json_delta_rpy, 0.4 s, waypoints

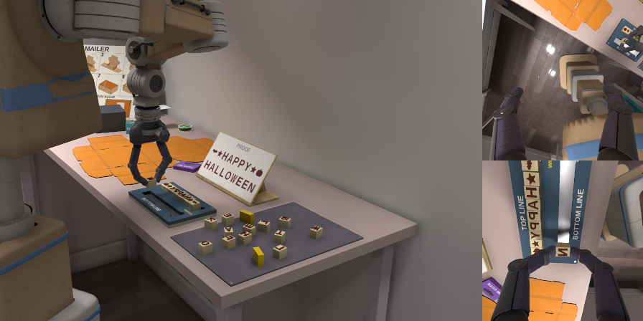R 364 -97 55, -1 -1 -100, -88 48 0, 16, tips 0 -16 145, 0 16 146. L 282 204 368, 0 0 -100, 0 -100 0, 126, tips 0 75 146, 0 -74 147. Base. Camera -636 -821 515, 85 41 -32, 44 -90 1

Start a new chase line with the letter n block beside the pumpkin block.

{"right": {"position": {"x": 2.7, "y": 11.4, "z": -5.8}, "rotation": {"roll": 0.1, "pitch": -0.3, "yaw": -0.4}, "grip": 0.01, "thumb": {"thumb_x": 0.0, "thumb_y": 23.1, "thumb_z": -11.5}, "index": {"index_x": 0.0, "index_y": -34.5, "index_z": -19.5}}, "left": {"position": {"x": -0.2, "y": -0.5, "z": 0.1}}}
